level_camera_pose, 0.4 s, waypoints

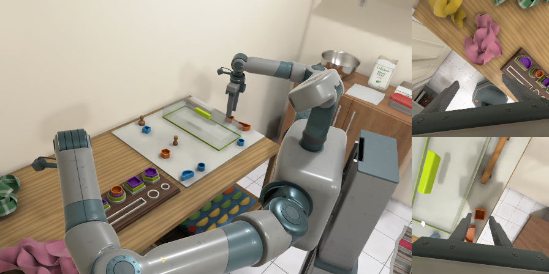R 231 957 1589, 0 100 0, 42 0 91, 52. L -239 797 680, 1 100 0, -13 0 99, 128. Base. Camera 1023, 6 58 81, 99 -11 0
R558739647500600500542500591052 L440699420501600500487500599128 B500500500

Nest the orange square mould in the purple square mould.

R557746647500600500543500590052
